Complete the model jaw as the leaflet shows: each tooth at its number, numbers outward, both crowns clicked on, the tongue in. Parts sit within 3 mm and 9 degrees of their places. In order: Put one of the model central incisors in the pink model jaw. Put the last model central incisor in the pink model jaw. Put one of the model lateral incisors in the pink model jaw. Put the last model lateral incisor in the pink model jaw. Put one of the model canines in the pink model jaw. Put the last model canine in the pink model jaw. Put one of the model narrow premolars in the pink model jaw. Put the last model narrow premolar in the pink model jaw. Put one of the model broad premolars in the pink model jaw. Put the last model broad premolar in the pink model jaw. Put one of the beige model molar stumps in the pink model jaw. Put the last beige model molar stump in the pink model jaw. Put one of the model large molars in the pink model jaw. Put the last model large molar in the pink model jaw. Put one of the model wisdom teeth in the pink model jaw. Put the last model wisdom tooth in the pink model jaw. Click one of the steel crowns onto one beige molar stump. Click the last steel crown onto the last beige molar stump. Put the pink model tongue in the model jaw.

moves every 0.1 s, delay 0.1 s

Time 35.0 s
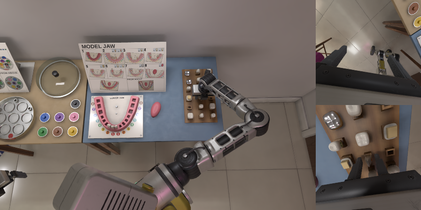C572 R555800356500600500600500500028e591717299 L351745247500600500580500560110e375685179

hold
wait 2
R500491500
R499480500
R492467497500502500500
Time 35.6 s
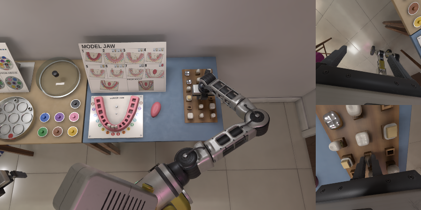C572 R555799356500600500600500500016e591717299 L351745247500600500580500560110e375685179

R482460494500505500500
R465469487500510499500
R450483481500515500500
R441494479500517500500
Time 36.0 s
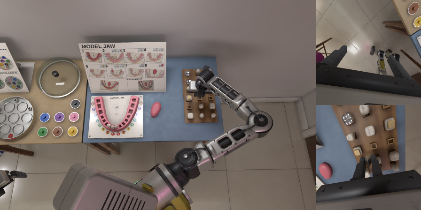C572 R547784353500600500600500491016e591716298 L351745247500600500580500560110e375685179

R438499478499517500500
R437500477499518500500
R438500477500519501500
R438500477500519501500e463523537
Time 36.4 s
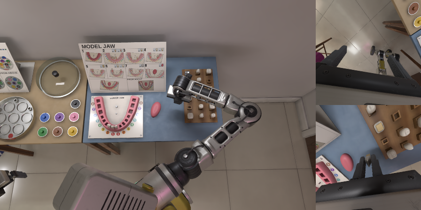C572 R520783343501600500594499466016e583723310 L351745247500600500580500560110e375685179

R437500477500518501500e453521538
R437500477500518500500
R437500477500518500500
R437500477500519501500
